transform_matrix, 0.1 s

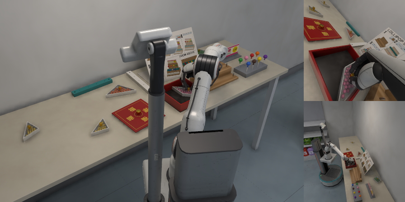R 668 -143 59, -1 3 -100, 50 86 2, 11, tips 21 49 177, 34 82 178, 8 80 177, -15 61 79, -31 59 72. Base. Camera -815 257 1045, 81 -9 -58, -11 -99 1
matrix: -0.864 0.504 -0.006 0.668 0.503 0.864 0.030 -0.143 0.020 0.022 -1.000 0.059; gripper: 0.011; thumb: 0.021 0.049 0.177; index: 0.034 0.082 0.178; middle: 0.008 0.080 0.177; ring: -0.015 0.061 0.079; little: -0.031 0.059 0.072
base: 0.000 0.000 0.000

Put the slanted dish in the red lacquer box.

matrix: -0.864 0.504 -0.007 0.668 0.504 0.863 0.030 -0.143 0.021 0.022 -1.000 0.072; gripper: 0.033; thumb: 0.021 0.037 0.177; index: 0.034 0.095 0.178; middle: 0.008 0.095 0.178; ring: -0.015 0.059 0.084; little: -0.030 0.057 0.076
